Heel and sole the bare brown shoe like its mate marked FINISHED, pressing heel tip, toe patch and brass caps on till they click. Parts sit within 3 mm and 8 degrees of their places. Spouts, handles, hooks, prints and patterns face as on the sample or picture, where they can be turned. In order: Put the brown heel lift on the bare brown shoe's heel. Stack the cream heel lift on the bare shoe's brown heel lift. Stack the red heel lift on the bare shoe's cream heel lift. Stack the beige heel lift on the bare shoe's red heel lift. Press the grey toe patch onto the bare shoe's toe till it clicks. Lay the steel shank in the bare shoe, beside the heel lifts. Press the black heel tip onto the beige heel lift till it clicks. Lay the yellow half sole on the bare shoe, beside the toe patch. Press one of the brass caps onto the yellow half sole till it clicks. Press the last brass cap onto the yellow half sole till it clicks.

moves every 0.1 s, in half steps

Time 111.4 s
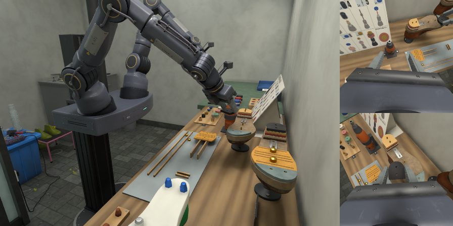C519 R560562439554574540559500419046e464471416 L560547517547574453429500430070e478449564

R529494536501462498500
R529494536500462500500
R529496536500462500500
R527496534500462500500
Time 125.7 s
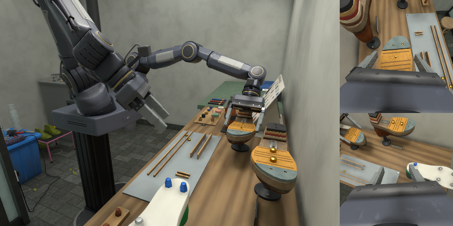C519 R498547367567574497495500400070e415453413 L566577425462574445418501557105e527511501

L491464514503486499500
L481458528505478497500
L471462539508470496500
L464472549508466496500
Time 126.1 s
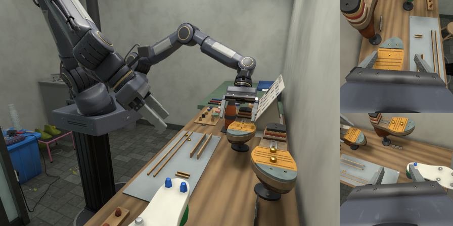C519 R498547368567574497495500400070e415453413 L562569431474577442409501541105e522492507

L457478556509464497500
L456488560509464497500
L454492559509464499500
L453496563508464500500
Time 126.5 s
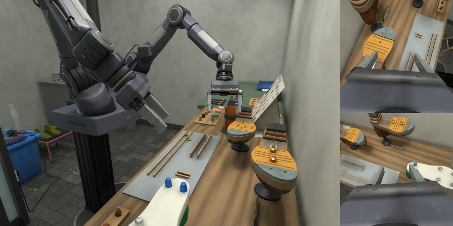C519 R498547368567574497495500400070e415453413 L553567443492581442401501516105e512472516

L455498564508464500500
L453502563506462500500
L453504563506462500500
L454510561506464502500
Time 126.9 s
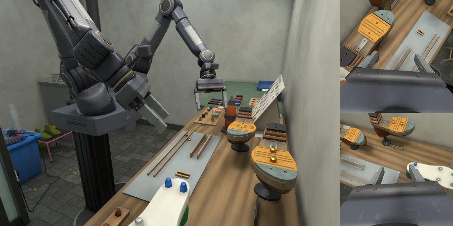C519 R498547368567574497495500400070e415453413 L543567456508584446401501488105e502461523

L454516561504464501500
L457522558502464501500
L459528556502462501500
L462534553502464501500
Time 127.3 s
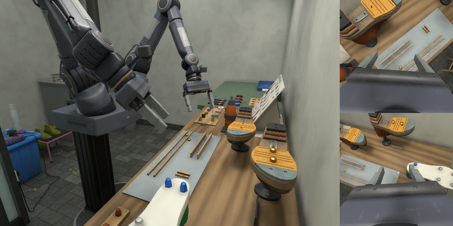C519 R498547368567574497495500400070e415453413 L534573468521584451408501461105e500457532

L463538551500466500500e562536578
L468540549498466499500
L469544545497464497500
L470550543497464497500
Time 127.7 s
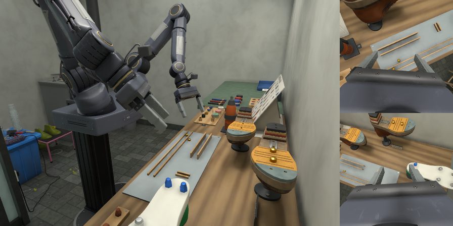C519 R498547368567574497495500400070e415453413 L528582478534584457421501439105e513467546

L472556542495464496500
L475558538495464496500
L476562537495462494500
L479560533495462494500
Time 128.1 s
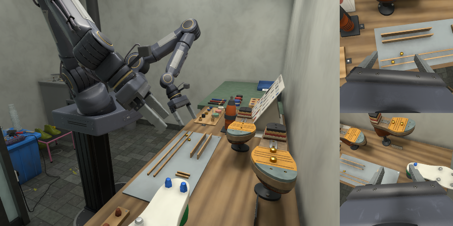C519 R498547368567574497495500400070e415453413 L522595485547581465440500420105e528485544

L482558530497464495500e552612462
L486550525497472495500e537600468
L490538520499478496500e522578471
L494522513499486496500
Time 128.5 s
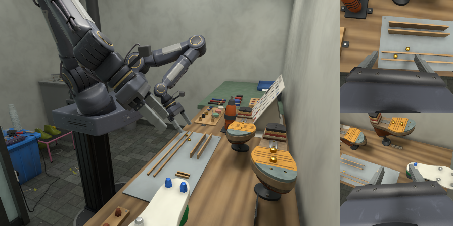C519 R498547368567574497495500400070e415453413 L520605490555579474457500410105e536505537

hold
hold
hold
hold
L507510498500500500460
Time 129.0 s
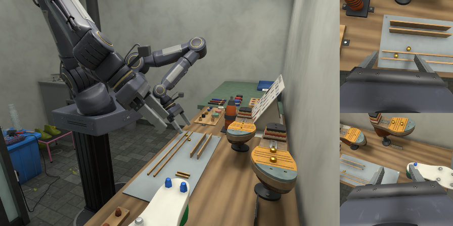C519 R498547368567574497495500400070e415453413 L520605490556579474458501409105e537508536

L512520495500502500460
L512524495500502500460
L507524498500500500460
L502522501500500500460
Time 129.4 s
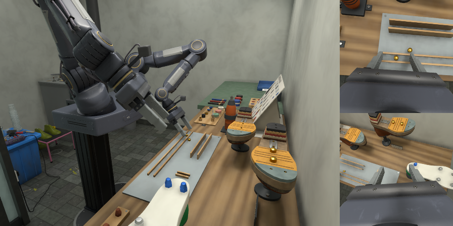C519 R498547368567574497495500400070e415453413 L522610489556579474457501410069e538511536

L497518501500500500460
L497510501500500500462
hold
hold
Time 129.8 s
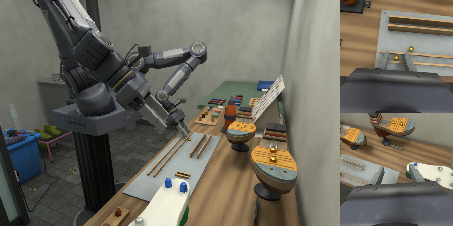C519 R498547368567574497495500400070e415453413 L522612489556579474457501410034e538514535

hold
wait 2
L499500502500500500473
hold
hold
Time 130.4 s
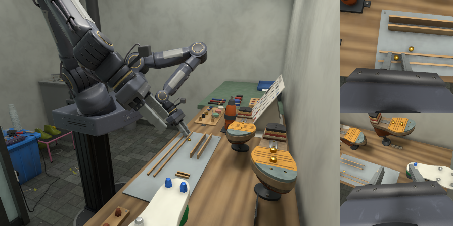C519 R498547368567574497495500400070e415453413 L522613489556579474457501410018e538514535

hold
hold
hold
L501486498
L507466492
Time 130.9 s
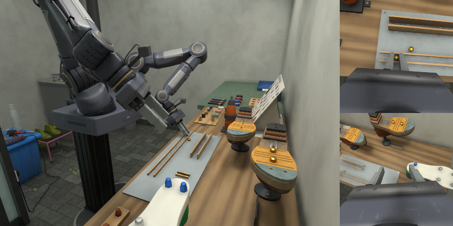C519 R498547368567574497495500400070e415453413 L522612489556579474457501410013e538513535

L515442484
L522424476
L531412468
L538410459
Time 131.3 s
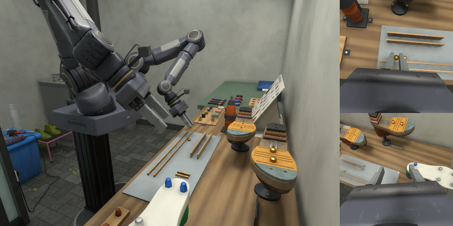C519 R498547368567574497495500400070e415453413 L527597484556579474457501410013e533496538

L545416451
L549424444498500499500
L554432441
L559440437
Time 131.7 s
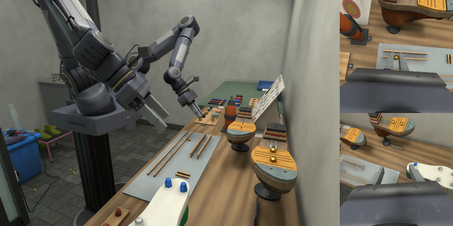C519 R498547368567574497495500400070e415453413 L537581472556579474457501410013e525480540

L563448432
L566458428
L569466427
L571474426
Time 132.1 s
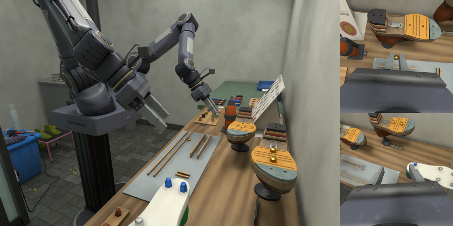C519 R498547368567574497495500400070e415453413 L552572457556579474457500410013e524479535

L568480429498500499500
L566486430
L556492442
L540496458
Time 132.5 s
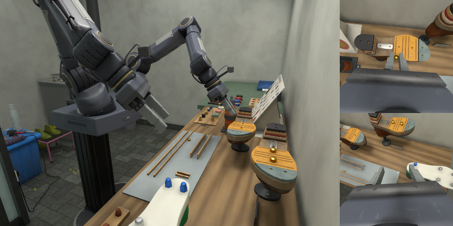C519 R498547367567574497495500400070e415453413 L566569442556579474457500410013e526485526

L522498477
L509498492
L502498501500500500500
hold
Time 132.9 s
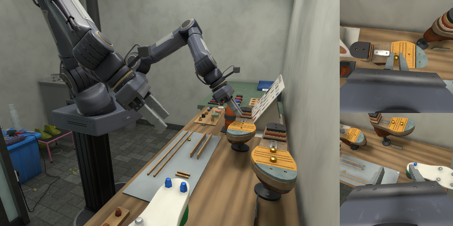C519 R498547368567574497495500400070e415453413 L569569438556579474457500410013e526487523

hold
L511504497
L524508491
L524512491
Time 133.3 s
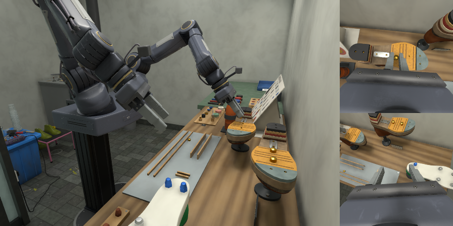C519 R497547368567574497495500400070e415453413 L571570437556579474457500410013e527489522

L514514496
L504514499
L501516503
L499516502
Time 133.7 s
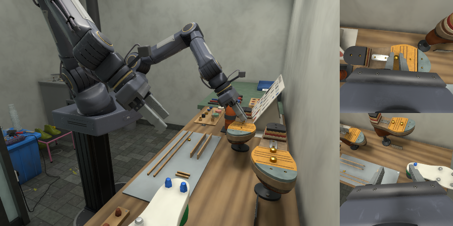C519 R498547368567574497495500400070e415453413 L573573436556579474457500410013e528491521

L499518502
L500516500
L504518501
L504524499
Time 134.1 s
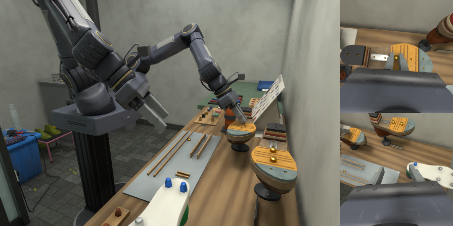C519 R497547368567574497495500400070e415453413 L573575436556578473457500410013e528493520

L506530500
hold
L506530500
hold
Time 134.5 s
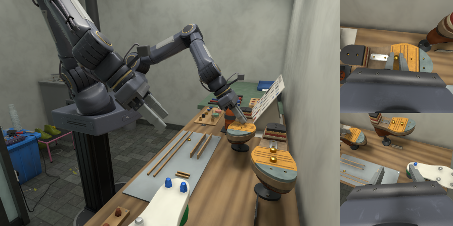C519 R497547368567574497495500400070e416453412 L573575436557578473457500410013e529493520

hold
L504518501
L499506502
L499500504
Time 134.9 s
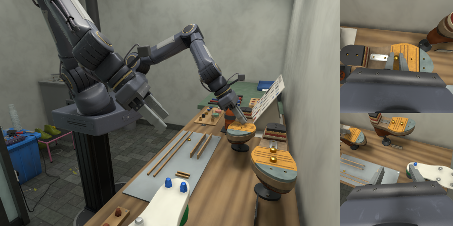C519 R497547368567574497495500400070e416454412 L573576436556578473457500410013e529493520

L497494503
L497492503
hold
hold
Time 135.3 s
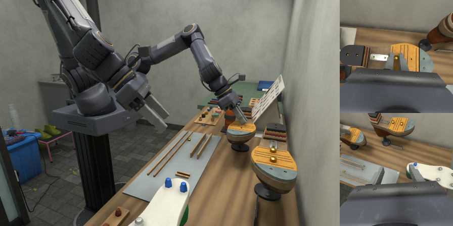C519 R498547367567574497495500400070e415453413 L573576436555579474457500410013e529493520

hold
L497492503500500500514
hold
hold
hold
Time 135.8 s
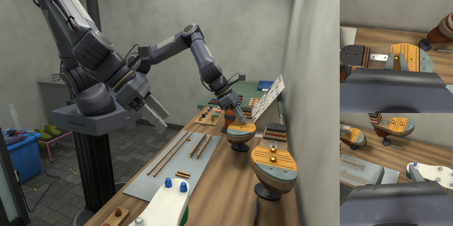C519 R498547367567574497495500400070e415453413 L573576436555579474457500410015e528493520

hold
hold
L499498504
L488486511e500494513
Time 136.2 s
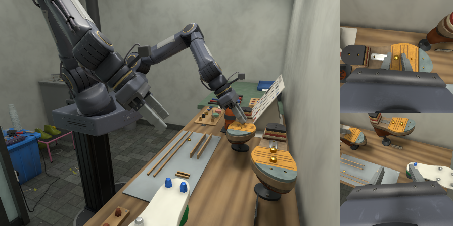C519 R498547368567574497495500400070e415453413 L573574437555579474457500410027e528492521

L474472523
L452470540
L433476554
L420486563
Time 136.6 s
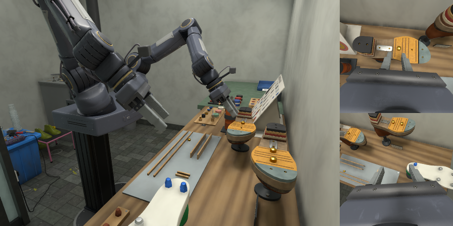C519 R498547368567574497495500400070e415453413 L564569444556579473457500410027e526484527

L416494568
L416504568500500500500
L418512567e487476527
L422528564e497492518
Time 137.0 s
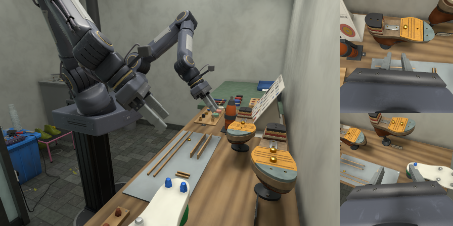C519 R497547368567574497495500400070e415453413 L547570457556578473457500410027e522476535

L427544559500498500500e505508504
L433558554e516526490
L438568550500500500500
L445580543
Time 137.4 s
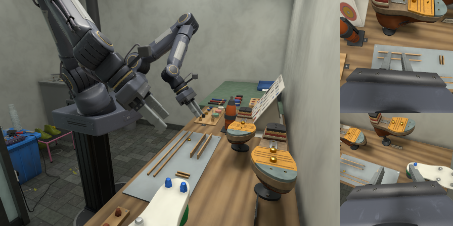C519 R498547368567574497495500400070e415453413 L532581469556578473457500410027e524480534

L452588540
L458588533501500498500
L466580527
L475564519
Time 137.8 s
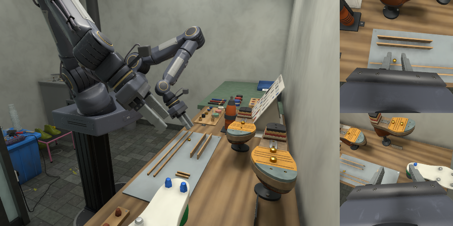C519 R498547368567574497495500400070e415453413 L524599475557578473457500410027e532497526

L486544512
L491522508
hold
hold
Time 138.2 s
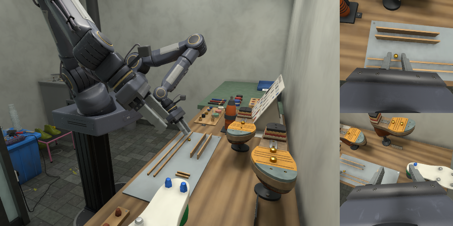C519 R498547368567574497495500400070e415453413 L522605477557578473457500410027e534504524

hold
L507510498
L514522496498500499500
L511526497
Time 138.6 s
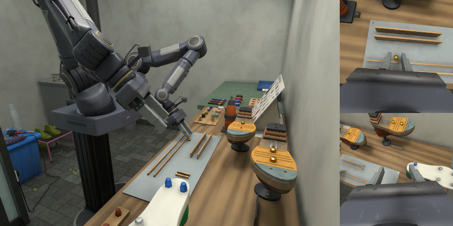C519 R498547368567574497495500400070e415453413 L524608476557578473457500410027e534506524

L507522498
L502520501
L499518502
L499512502
